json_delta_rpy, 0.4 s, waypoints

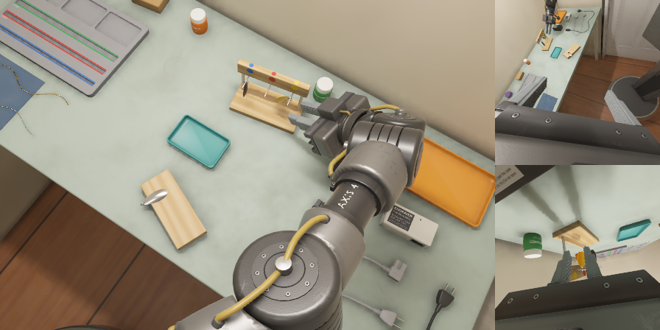R 527 -736 68, 64 42 -64, -55 84 0, 24. L 460 -13 380, -13 -73 -67, -77 50 -39, 110. Camera 218 -557 739, 32 -9 -94, -21 -98 1

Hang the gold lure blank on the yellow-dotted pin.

{"right": {"position": {"x": -7.6, "y": -4.4, "z": 4.7}}, "left": {"position": {"x": -0.2, "y": 0.0, "z": 0.1}}}
